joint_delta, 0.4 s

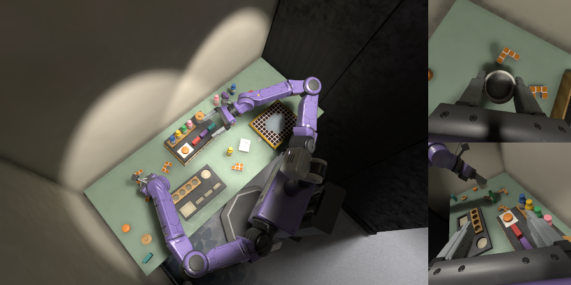R joints 132 72 60 126 110 33 -15, 498 -116 259, 48 75 -45, 80 -58 -11, 94. L joints 121 49 59 94 69 69 26, 644 258 153, 52 -1 -85, -2 -100 -1, 51. Torso joints 705. Base. Camera 264 386 1444, 14 -34 -93, -87 -48 5

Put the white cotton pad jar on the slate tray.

R501500500500499500501500 L547519516687473518572495 B500500500
